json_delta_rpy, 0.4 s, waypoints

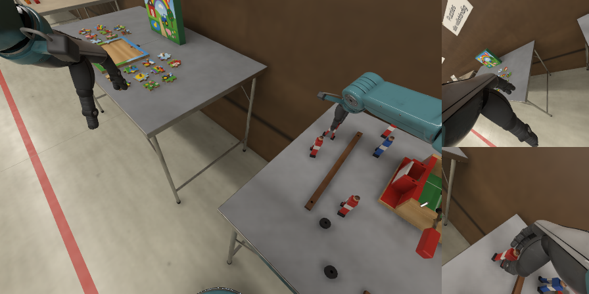R 697 -354 69, 0 0 -100, 83 -55 0, 33, tips 15 23 124, 21 71 125, 4 71 125. L 448 244 319, -3 0 -100, -100 0 3, 96, tips 15 12 123, 21 -106 124, 4 -106 125. Base. Camera 161 6 555, 63 5 -77, 8 -100 0

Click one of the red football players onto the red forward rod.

{"right": {"position": {"x": -0.1, "y": -0.1, "z": 0.1}, "grip": 0.23, "thumb": {"thumb_x": 0.0, "thumb_y": 4.2, "thumb_z": 0.0}, "index": {"index_x": 0.0, "index_y": -6.7, "index_z": 0.0}, "middle": {"middle_x": 0.0, "middle_y": -6.7, "middle_z": 0.0}}, "left": {"position": {"x": 0.0, "y": 0.1, "z": -0.1}}}
